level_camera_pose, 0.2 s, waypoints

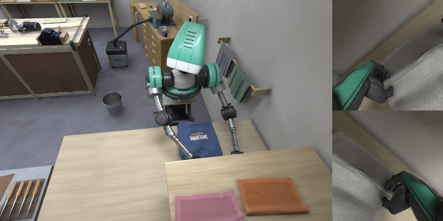R 227 1111 273, 0 100 -2, 14 -2 -99, 25, tips 16 33 121, 21 71 124, 4 74 124, -13 74 122, -27 76 109. L 455 1111 308, 0 100 -3, -15 3 99, 24, tips 16 -33 121, 21 -71 124, 4 -74 124, -12 -74 122, -27 -75 109. Base. Camera 1126, 2 77 64, 100 -2 0
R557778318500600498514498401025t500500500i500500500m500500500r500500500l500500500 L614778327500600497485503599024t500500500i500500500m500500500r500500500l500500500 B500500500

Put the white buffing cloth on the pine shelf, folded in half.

R556779319500600498514498401024t499497502i500497500m500498500r500494500l500494500 L614779327500600497485503599025t499503502i500502500m500503501r500507500l500505500
